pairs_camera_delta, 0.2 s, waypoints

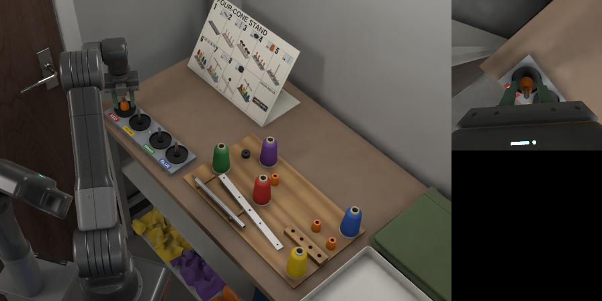R -331 -154 1994, -1 65 76, 99 -10 10, 41. Base. Camera 1469, 1 -65 -76

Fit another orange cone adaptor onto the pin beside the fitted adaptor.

position x=+0 y=-3 z=-4 | base forward=+0 left=+0 turn_left=+0.0
